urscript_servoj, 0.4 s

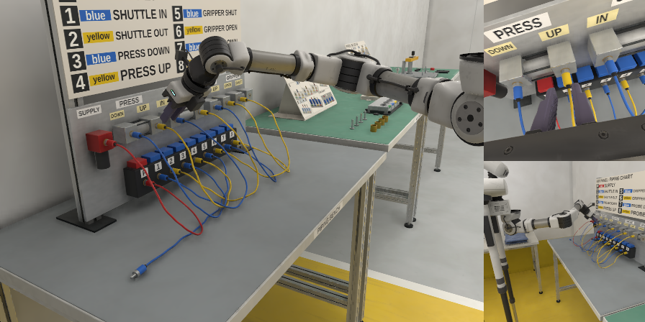R joints 34 95 -80 90 -125 77 62, 940 97 249, 72 -4 -70, -6 -100 0, 22. Torso joints 681. Base. Camera 231 880 488, 50 -80 -33, -85 -53 -3
servoj([0.5875, 1.6571, -1.3960, 1.5624, -2.1779, 1.3396, 1.0763])
rq_move(205)
set_torso([0.681])
set_base([0.000, 0.000, 0.0000])

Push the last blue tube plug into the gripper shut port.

servoj([0.6489, 1.6093, -1.3843, 1.7624, -2.1322, 1.2570, 0.9646])
rq_move(203)
set_base([0.000, 0.000, 0.0001])
